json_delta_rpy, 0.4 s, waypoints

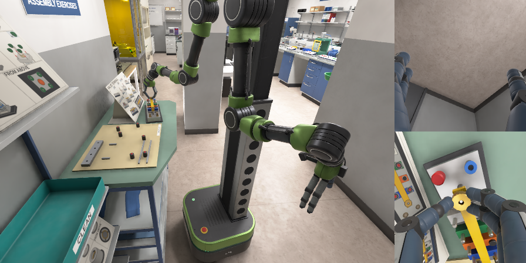R 367 -651 98, 0 0 -100, -96 28 0, 15, tips 0 -17 145, 12 16 146, -12 15 146. L -59 575 170, -4 6 -100, -95 -33 2, 126, tips 0 75 145, 12 -74 147, -12 -74 147. Base. Camera 447 871 649, -26 -82 -51, -96 29 2

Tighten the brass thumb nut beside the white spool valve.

{"right": {"position": {"x": -0.4, "y": -0.6, "z": 0.9}, "rotation": {"roll": -0.6, "pitch": -0.6, "yaw": -30.3}, "grip": 0.00, "thumb": {"thumb_x": 0.0, "thumb_y": 19.9, "thumb_z": -8.9}, "index": {"index_x": 0.0, "index_y": -13.3, "index_z": -5.3}, "middle": {"middle_x": 0.0, "middle_y": -11.4, "middle_z": -4.4}}, "left": {"position": {"x": -0.4, "y": -0.1, "z": 0.0}, "rotation": {"roll": 0.0, "pitch": -0.1, "yaw": 0.0}}, "base": {"forward": 0.0, "left": -0.1, "turn_left": 0.0}}
